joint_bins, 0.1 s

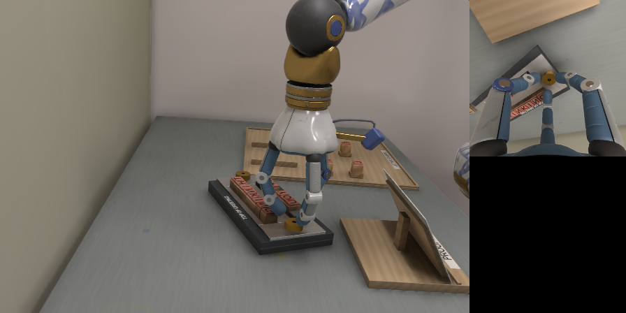R joints -25 57 11 57 -10 67 -8, 588 306 58, -1 0 -100, 73 68 -1, 30, tips 0 -23 147, 20 11 146, -20 11 146. Torso joints 541. Base. Camera 697 946 347, -2 -95 -32, -100 0 6

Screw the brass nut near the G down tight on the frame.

130 129 132 129 123 127 105 54 128 128 128 128 128 128 128 128 128 128 128 128 128
